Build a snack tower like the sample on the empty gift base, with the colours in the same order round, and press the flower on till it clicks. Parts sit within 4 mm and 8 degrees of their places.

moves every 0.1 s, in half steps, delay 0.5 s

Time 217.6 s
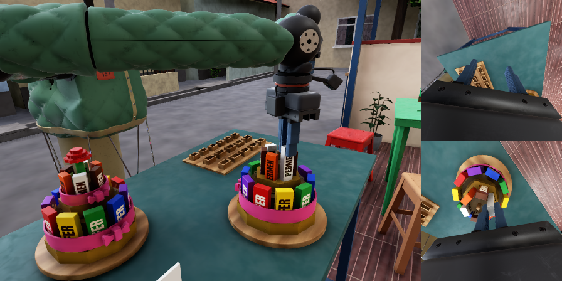C520 R538556375500600500534500406013e413495349 L588535506500600500537500407062e547496626

R498510500
R496508500
R496504498
hold
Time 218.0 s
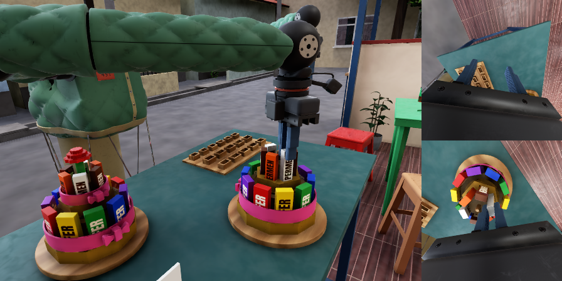C520 R537558375500600500534500406013e412495349 L588535507500600500537500407062e547496626

hold
hold
R498500500500500500510
hold
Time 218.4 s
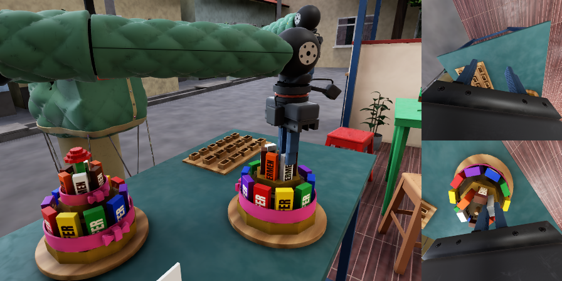C520 R537560375500600500534500406013e413496349 L588535506500600500537500407062e547496626

hold
hold
R496486500
R496472500
R496454498
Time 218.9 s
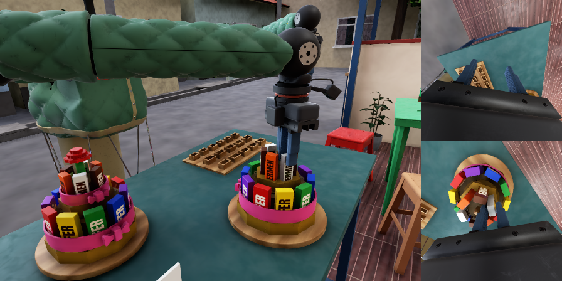C520 R538561375500600500534500406023e413496349 L588535506500600500537500407062e547496626

R496436498
R496422498500498500500
R492416499500492500500
R484420498500486500540
